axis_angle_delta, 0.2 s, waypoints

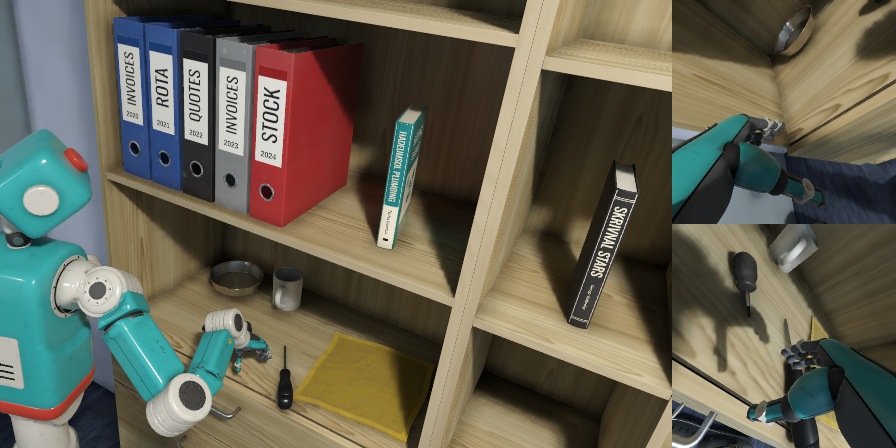R 225 -345 50, -3 -2 -100, 87 -49 -1, 56, tips 10 -2 82, 14 64 83, 3 64 83, -8 64 80, -19 65 70. L 253 -28 96, 0 0 -100, -100 0 0, 63, tips 10 8 81, 14 -69 82, 3 -70 83, -8 -70 80, -19 -69 68. Camera -661 -599 849, 89 10 -44, 16 -98 11

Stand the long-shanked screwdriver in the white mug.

right position: -0.6 -2.2 0.5; rotation: -0.08 0.03 -1.00 8.8; gripper: 5.6; thumb: 0.0 0.0 0.0; index: 0.0 0.0 0.0; middle: 0.0 0.0 0.0; ring: 0.0 0.0 0.0; little: 0.0 0.1 0.0
left position: 0.0 0.0 0.0; rotation: -0.69 -0.73 0.01 0.1
